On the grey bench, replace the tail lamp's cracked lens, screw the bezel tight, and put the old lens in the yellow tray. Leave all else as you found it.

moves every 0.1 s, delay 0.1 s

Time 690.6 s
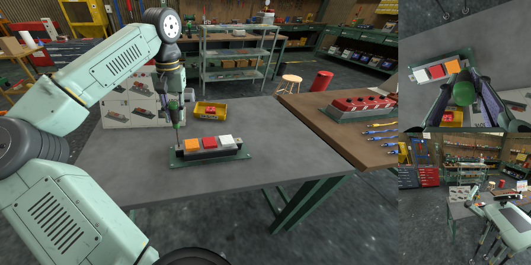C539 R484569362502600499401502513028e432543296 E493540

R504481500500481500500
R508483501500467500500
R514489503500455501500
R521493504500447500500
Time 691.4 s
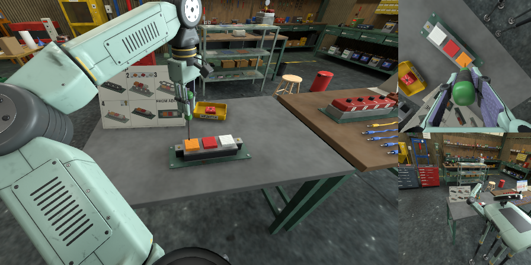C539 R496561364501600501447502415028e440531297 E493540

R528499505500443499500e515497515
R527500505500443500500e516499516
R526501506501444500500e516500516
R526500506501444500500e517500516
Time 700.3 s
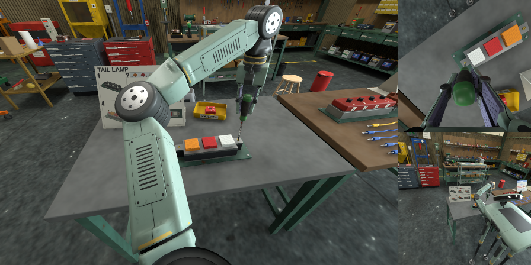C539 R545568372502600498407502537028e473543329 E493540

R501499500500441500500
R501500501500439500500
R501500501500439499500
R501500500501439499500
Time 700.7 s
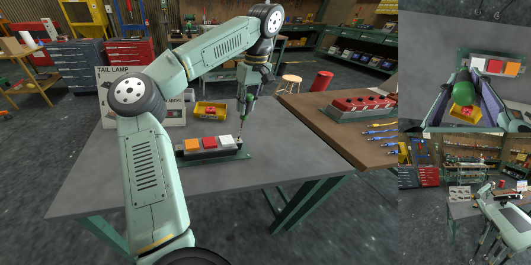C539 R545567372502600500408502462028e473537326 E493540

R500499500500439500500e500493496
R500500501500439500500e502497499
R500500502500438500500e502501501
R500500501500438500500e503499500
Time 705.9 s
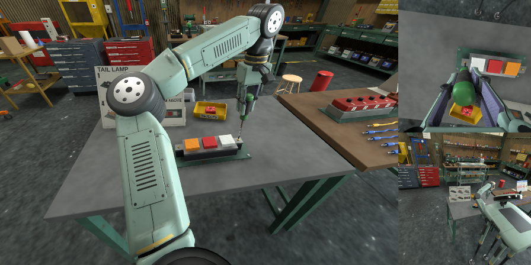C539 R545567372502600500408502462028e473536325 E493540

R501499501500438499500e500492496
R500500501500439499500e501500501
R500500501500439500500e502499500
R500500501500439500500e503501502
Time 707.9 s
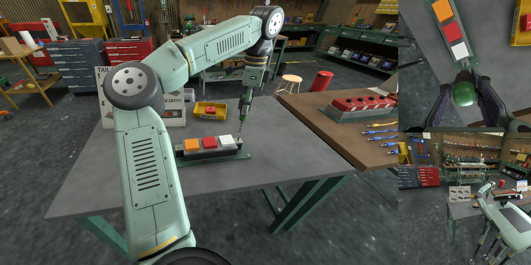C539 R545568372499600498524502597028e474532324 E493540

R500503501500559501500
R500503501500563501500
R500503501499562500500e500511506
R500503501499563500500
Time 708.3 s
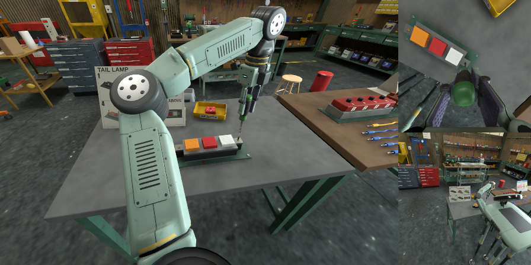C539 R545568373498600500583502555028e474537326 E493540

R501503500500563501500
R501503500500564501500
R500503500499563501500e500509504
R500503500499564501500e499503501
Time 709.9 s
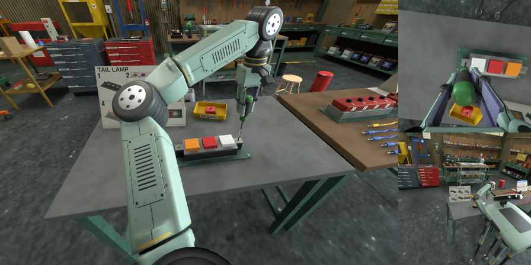C539 R545568372503600500401503483028e473543328 E493540

R500503500500538500500
R500503501500517500500
R500503501
hold
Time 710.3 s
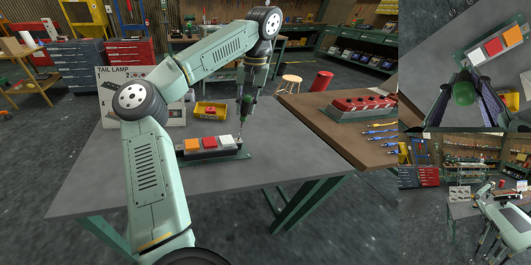C539 R545568372502600499408502538028e473542328 E493540

R500502500
R500499500
R500497501500496500500
R500496500500476500500
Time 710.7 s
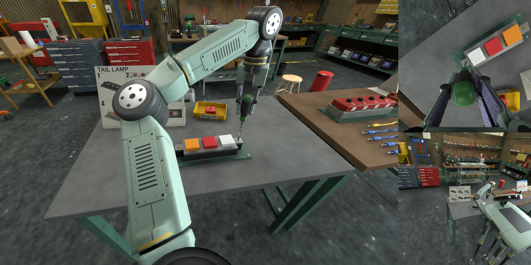C539 R545568372502600499407502538028e473542328 E493540

R501498500500453500500
R501499500500441500500
R501500500500438500500e497481489
R501500500500439500500
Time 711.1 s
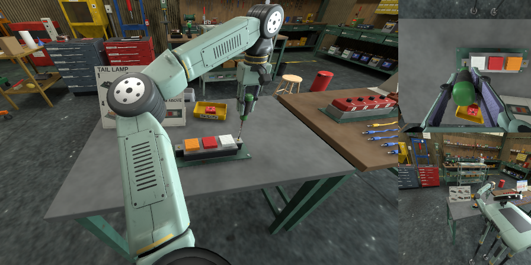C539 R545568372502600500404502474028e473538326 E493540

R501499501501437500500e500492496
R500500501501439500500
R500500501500439499500e501501501
R500499501500439499500e502500500
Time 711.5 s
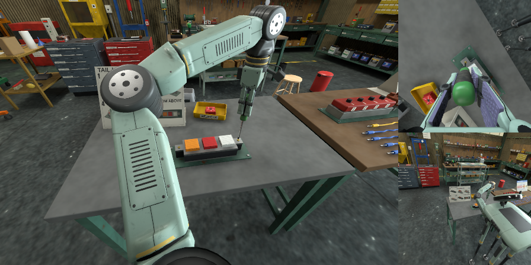C539 R545568372501600502461502408028e472533323 E493540

R500500501500440500500e503502502
R500500501500439500500e503498500
R500500501500439500500e503501502
R499500501500438500500
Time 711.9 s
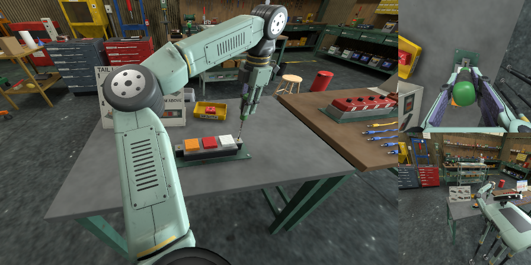C539 R545568373500600502546502411028e473533324 E493540

R499500500500439500500e502500501
R499500500500438500500
R499500500500438500500e502501501
R499500500500438500500e502500501
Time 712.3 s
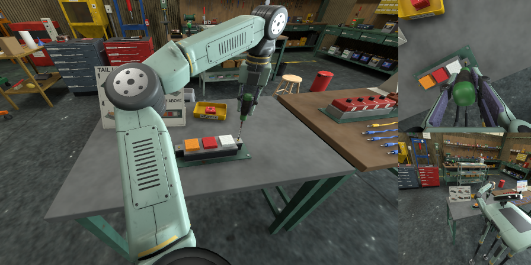C539 R545568373498600500599502490028e475532324 E493540

R499500500500438500500e501499500
R499500500500438500500e501499500
R499499499500438500500e500500500
R499500499500439500500e499502501
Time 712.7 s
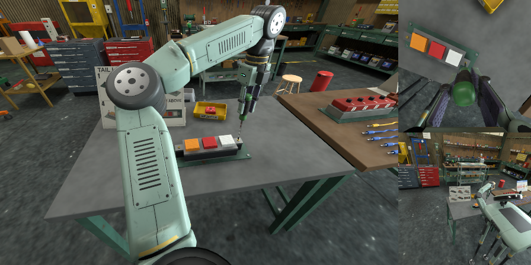C539 R545568373498600499577502563028e475532324 E493540

R499500499500442500500
R500503499500463500500
R500504500500490500500
R500504500500522500500
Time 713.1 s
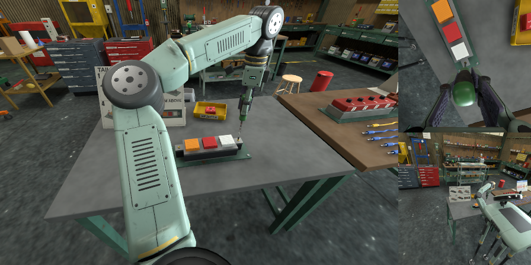C539 R545568372499600498523502597028e474531323 E493540

R500503501500547501500
R501503501500559501500
R501503501499563501500
R500503501499564500500
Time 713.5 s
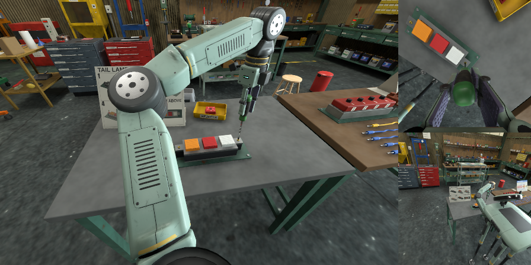C539 R545569373498600500584502555028e475536326 E493540

R500503501499563500500
R500503500499562500500
R501503500500563501500
R501503500500563501500
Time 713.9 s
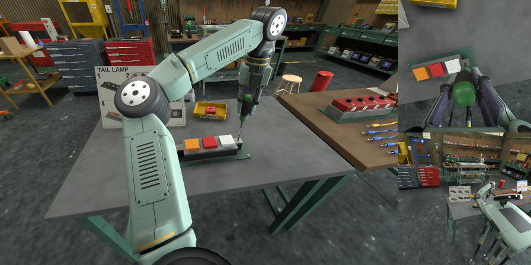C539 R545569373498600501598502480028e475540328 E493540

R500503500500563501500e498502500
R500503500500563500500
R500503500500562500500e497504501
R500503500500562501500e497500499
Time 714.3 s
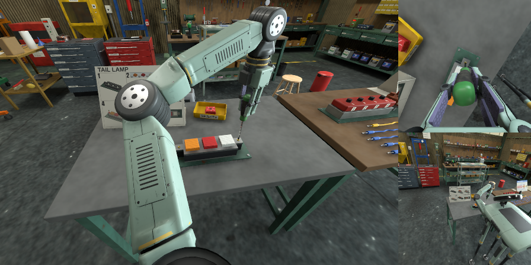C539 R545569372500600502547502412028e474542329 E493540

R500503500500564501500
R499503500500563501500e497500499
R499503500500563501500e497500499
R499503500500562500500e497500499
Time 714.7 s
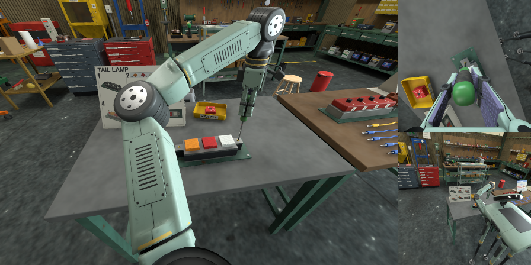C539 R546569372502600502461502408028e473543329 E493540

R499503500500563500500e498501499
R499503500500562500500
R499503500500563500500e499500500
R499503500500564500500
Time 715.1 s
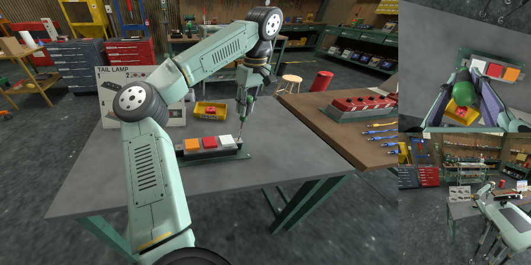C539 R545569372503600500404503472028e473543329 E493540

R499503500500559500500e501501501
R500503501500539500500
R500503501
hold
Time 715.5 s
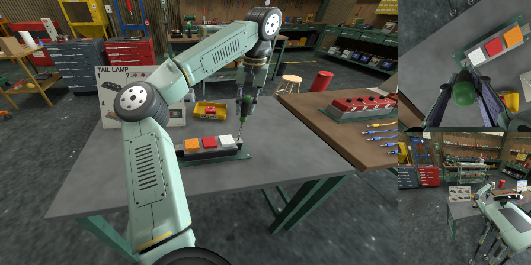C539 R545569372502600499407503538028e473543329 E493540

R500503500500501500500
R500502500
R500499500
R500497500500496500500
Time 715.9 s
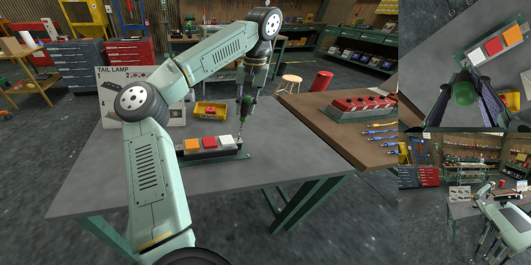C539 R545569372502600499408502538028e473543329 E493540

R500496500500476500500
R501497500500453500500
R501499500500441500500
R501500501500438500500
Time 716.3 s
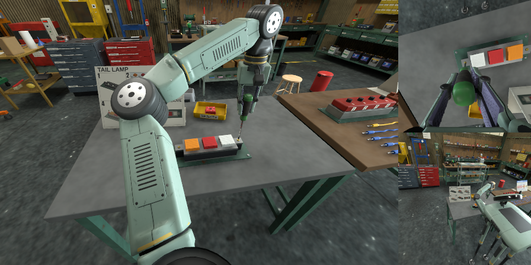C539 R545568372502600500400502494028e473541328 E493540

R501500501500439499500e498481489
R501500501501439500500e499484490
R500500500501438500500e500493496
R500500501500438500500e501497499
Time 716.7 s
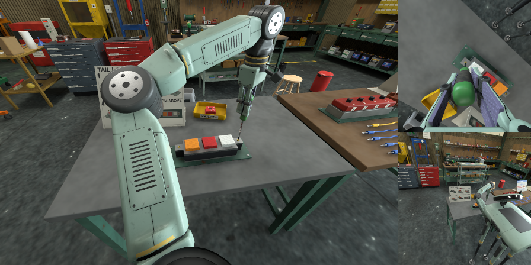C539 R545568372501600502441502420028e472534324 E493540

R500500501500438499500e502500501
R500499501500438500500e503499500
R500500501500439500500e503500501
R500499501500438500500
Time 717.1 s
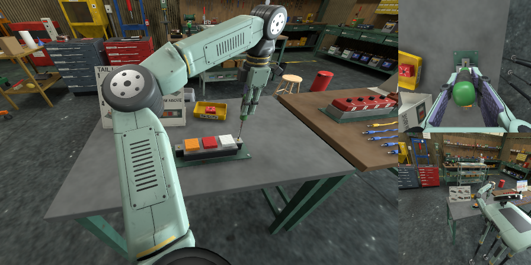C539 R545568372500600502525502403028e473533324 E493540

R499500501500438500500e502500501
R499500500500438500500e502500501
R499501500500439500500e502504503
R499500500500439500500
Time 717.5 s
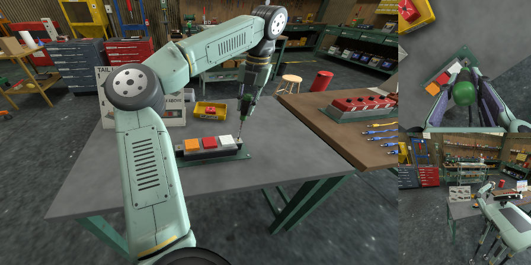C539 R545568373498600501591502459028e474533324 E493540

R499500500500438500500e502500501
R499499500500438500500e501499500
R499500500500438500500e500500500
R499500499500439500500e500500500
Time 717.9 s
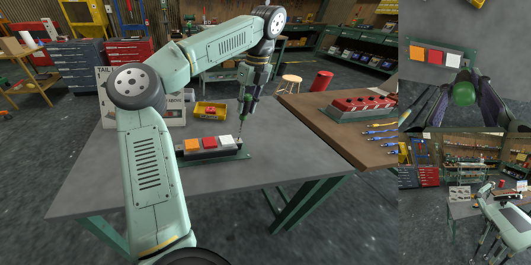C539 R545568373498600499589502545028e475533324 E493540

R499500499500438500500e499501500
R500501499500441500500e498502501
R500503500500462500500
R500506500500490500500
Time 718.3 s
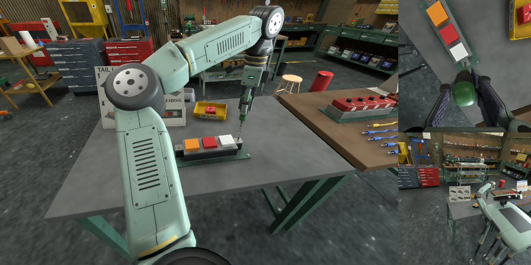C539 R544568372499600498527502596028e474533324 E493540

R500505500500523500500
R500505501500547501500
R501505501499560501500
R500505501499562501500
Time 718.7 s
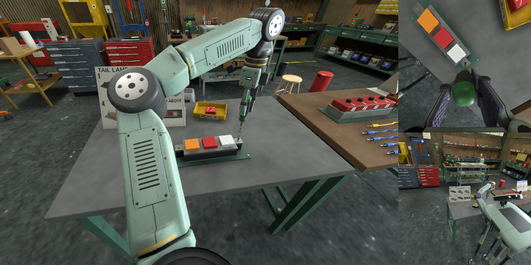C539 R545569373498600499562502579028e474535325 E493540

R500505501499562500500
R500505501499562500500
R500505500499562501500
R501505500500564501500
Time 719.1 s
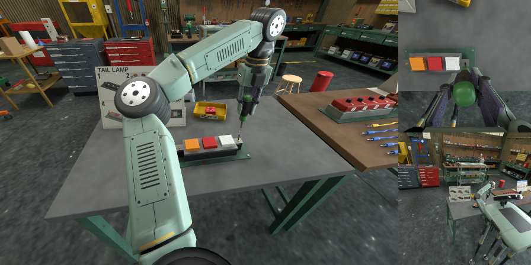C539 R545569373498600501600502503028e475540328 E493540

R500505500500564501500e498502500
R500505500499562501500e497501499
R500505500499563501500e497505501
R500505500500562501500e497502500
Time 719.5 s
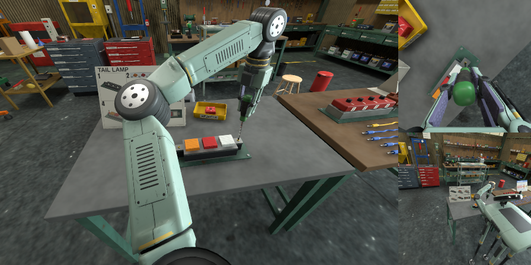C539 R545569373499600502564502423028e474542329 E493540

R500505500500562501500e497503500
R500505500500562501500e496502499
R499505500500564501500e497502500
R499505500500562501500e498506502
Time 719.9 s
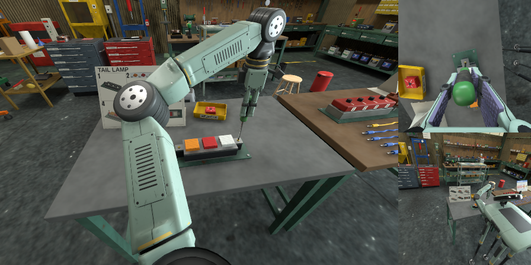C539 R546569372501600502482503402028e473543329 E493540

R499505500500563500500e497502500
R499505501500563500500e497503500
R499505501500563500500e498500499
R499505501500562501500e500502501
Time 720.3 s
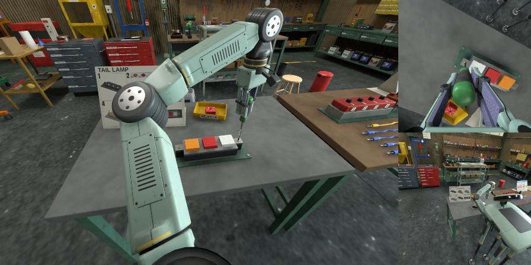C539 R545569372503600501412503452028e472543329 E493540

R499505501500563501500e501501501
R499505501500560500500e500500500
R499505501500538500500e499499499
R500505501500516500500
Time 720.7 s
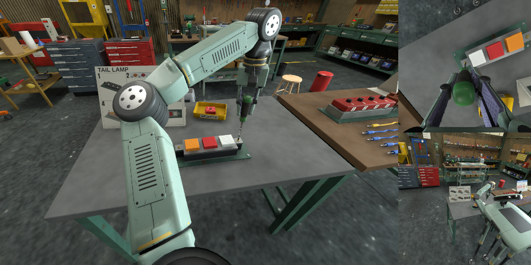C539 R545569372502600499406503533028e473543329 E493540

hold
hold
R500500500
R500497500500496500500
R500496500500476500500
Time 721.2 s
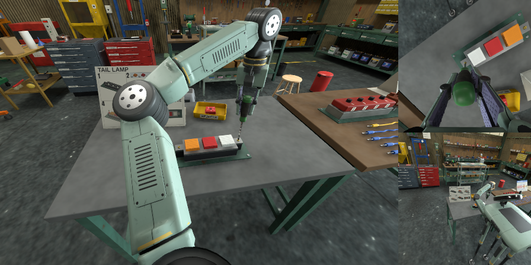C539 R545569372502600499408502538028e473542328 E493540

R501497500500453500500
R501499500500441500500
R501500500500439500500
R501500501500437500500
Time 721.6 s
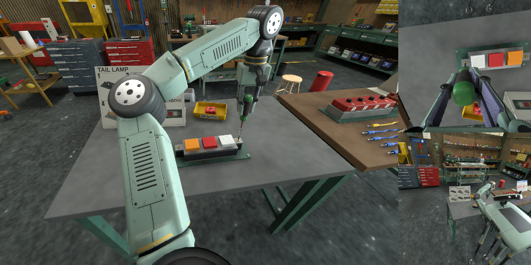C539 R545568372502600500401502485028e472538326 E493540

R501500501501437500500e500491495
R500499501501439499500
R500500501500439499500e500500500
R500499501500439500500
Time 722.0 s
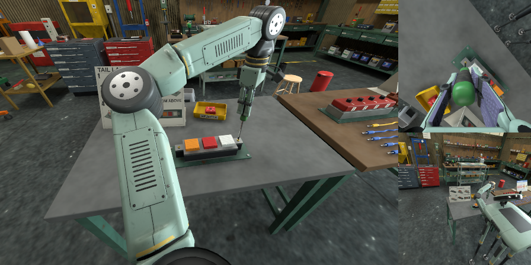C539 R545568372502600502451503413028e472533323 E493540

R501500501500438500500e504503503
R500500501500438500500
R499501501500439500500e502500501
R499499501500437500500e503498500
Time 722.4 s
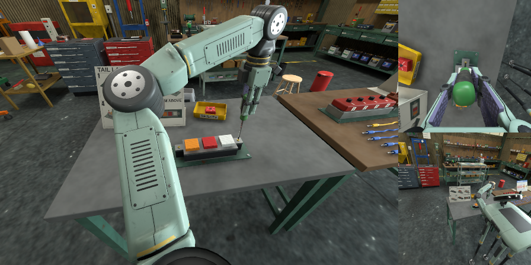C539 R546568372500600502535502406028e473533324 E493540

R499500500500439500500e502502502
R499500500500438500500e502500501
R499500500500438500500e502498500
R499500500500439500500e501500500
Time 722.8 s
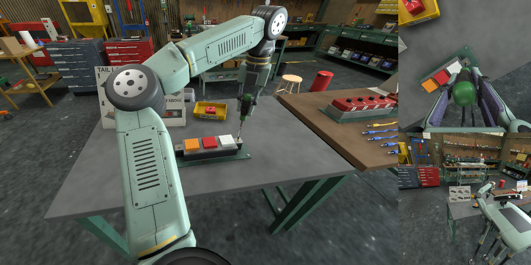C539 R545568373498600501595502470028e474533324 E493540

R499500500500438500500
R499500500500438500500e500500500
R499499499500439500500e500500500
R500500499500439500500e499504502
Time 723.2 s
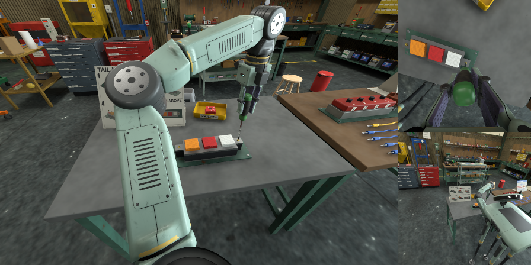C539 R545568373498600499584502555028e475532324 E493540

R500501499500443500500
R500504499500462500500
R499506500500489500500
R500506500500521500500e499510506
